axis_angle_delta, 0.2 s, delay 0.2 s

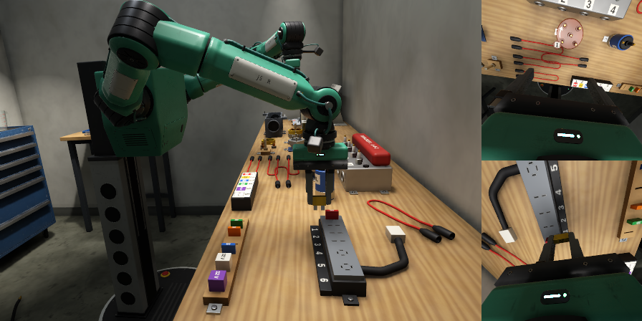R 636 -469 101, -1 0 -100, -100 -1 1, 28. L 589 19 296, 0 0 -100, 0 -100 0, 110. Base. Camera 581 -1149 377, -16 95 -26, 99 15 -7

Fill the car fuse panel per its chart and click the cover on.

right position: 3.1 -1.1 -1.9; rotation: -0.45 -0.89 -0.10 0.5; gripper: 0.0
left position: 0.0 0.0 0.0; rotation: -0.08 1.00 0.01 0.1
base: 0.0 0.0 0.0
